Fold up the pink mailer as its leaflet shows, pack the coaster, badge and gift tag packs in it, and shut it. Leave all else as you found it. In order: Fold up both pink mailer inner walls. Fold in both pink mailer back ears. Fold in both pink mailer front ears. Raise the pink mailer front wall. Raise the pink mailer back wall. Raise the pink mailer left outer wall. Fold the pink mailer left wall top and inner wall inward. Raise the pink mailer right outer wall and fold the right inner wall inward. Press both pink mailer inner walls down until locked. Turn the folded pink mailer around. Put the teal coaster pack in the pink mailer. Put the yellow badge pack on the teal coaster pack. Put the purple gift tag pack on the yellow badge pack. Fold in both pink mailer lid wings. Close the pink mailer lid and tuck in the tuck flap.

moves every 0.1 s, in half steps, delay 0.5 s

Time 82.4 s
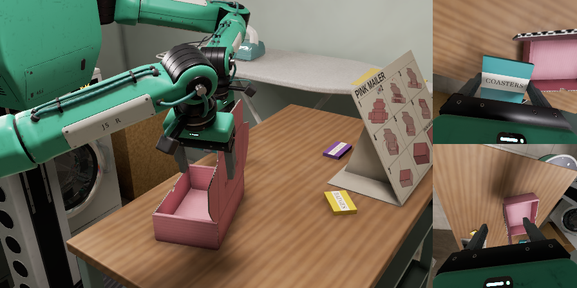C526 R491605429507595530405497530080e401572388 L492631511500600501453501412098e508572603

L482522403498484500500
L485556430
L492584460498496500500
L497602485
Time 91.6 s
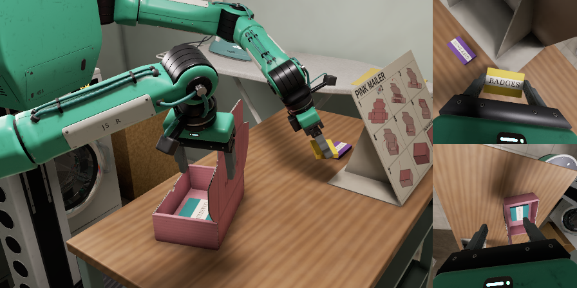C526 R491605429507595530405497530080e401572388 L563635515547588500501500400083e509568606

L392500520502506502500e483502535
L389500513500506500500e487502526
L389502513500506500500e490500520
L389500513500506502500
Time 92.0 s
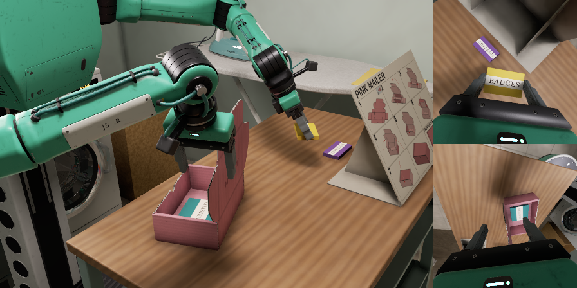C526 R491605429507595530405497530080e401572388 L551631533547588497495499400083e503566626

L387500513502506502500
L392500499502508500500
L396498478500508500500
L412498448500508500500e528526430
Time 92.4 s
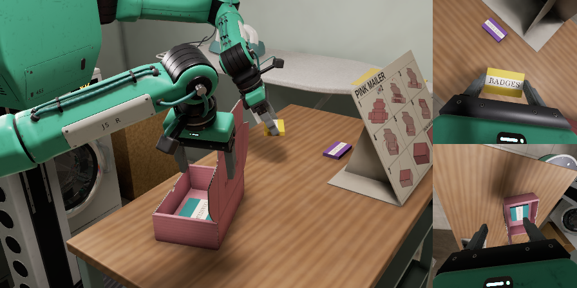C526 R491605429507595530405497530080e401572388 L529631538547588495491500400083e499566633

L438496421500508500500e537526397
L459496400500506500500e538526381
L470494392500506502500e530526378
L476492393500508500500e521520382
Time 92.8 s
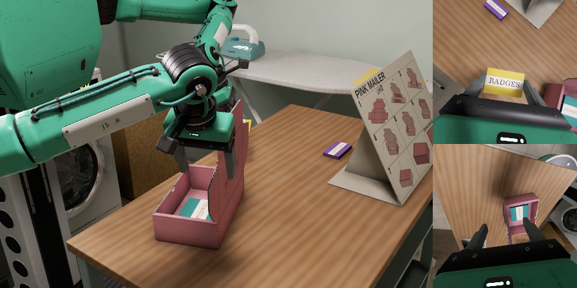C526 R491605429507595530405497530080e401572388 L507631539547588493485500401083e499570632

L476492395500508500500e515516385
L476492395498506500500e508512387
L478494396498506500500e501510392
L478496394500506500500e495508391
